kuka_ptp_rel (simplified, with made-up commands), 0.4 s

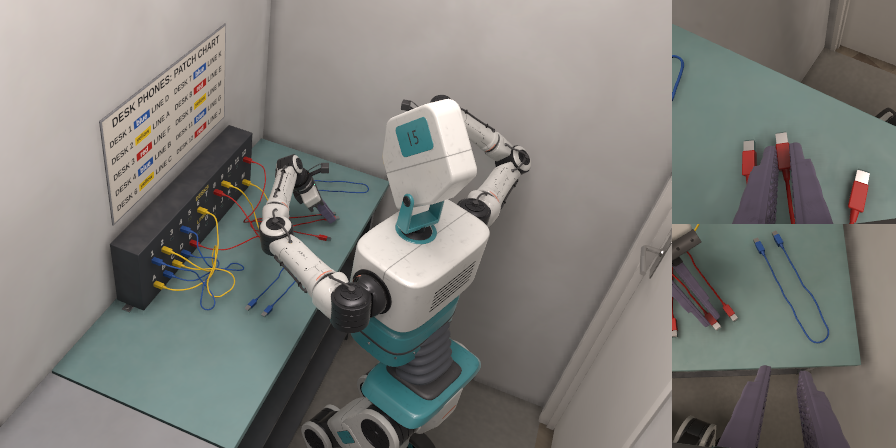R joints 88 81 -50 124 99 -101 32, 396 -347 214, 40 8 -91, 20 -98 0, 28. L joints 84 -7 -85 47 114 -77 -70, 475 -173 32, -28 -50 -82, -87 50 0, 13. Torso joints 304. Camera -560 1135 1472, 46 -59 -66, -72 -68 12

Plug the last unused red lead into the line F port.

R: PTP_REL {A1 -0.32, A2 0.30, A3 -0.15, A4 0.19, A5 -0.14, A6 0.46, A7 -0.13}
L: PTP_REL {A1 4.63, A2 16.77, A3 -1.39, A4 26.24, A5 -5.88, A6 12.35, A7 31.62}
L: GRIP(0.0)
SET_torso({t1 2.0})
